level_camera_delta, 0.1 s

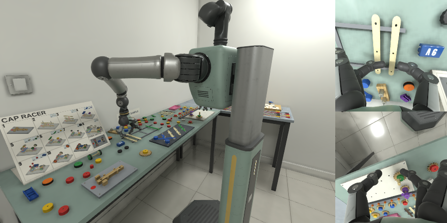R 364 347 1330, -1 100 0, -78 0 -62, 41, tips 0 -31 145, 23 102 129, 0 28 146, -23 102 129. L -274 430 959, 4 100 6, -57 7 -82, 24, tips 0 22 129, 23 -101 131, 0 -20 131, -23 -103 129. Base. Camera 460, 0 27 96, 100 1 0

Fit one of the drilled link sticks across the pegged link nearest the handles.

R500500500500500500501t500500500i500501500m500500500r500501500 L500514499500500500499t500500500i500498498m500500500 B500500500
